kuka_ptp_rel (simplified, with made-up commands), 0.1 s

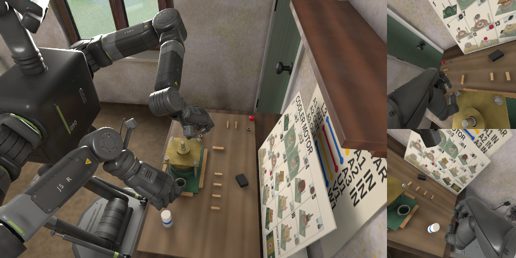R joints 120 61 -108 137 66 -78 83, 394 -214 164, 0 0 -100, 100 -9 0, 9, tips 17 30 106, 18 65 108, 6 43 74, -10 40 66, -21 39 59. L joints 110 13 -107 103 77 -100 122, 454 56 126, -7 10 -99, -80 -60 0, 9, tips 17 -30 106, 18 -64 108, 6 -43 74, -10 -40 66, -22 -39 60. Torso joints 290. Base. Camera 546 -530 744, -13 70 -70, 99 15 -3

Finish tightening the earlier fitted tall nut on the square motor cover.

R: GRIP(9.1)
L: PTP_REL {A1 -0.58, A2 -0.06, A3 -0.36, A4 0.10, A5 -0.66, A6 0.37, A7 0.20}
L: GRIP(9.2)
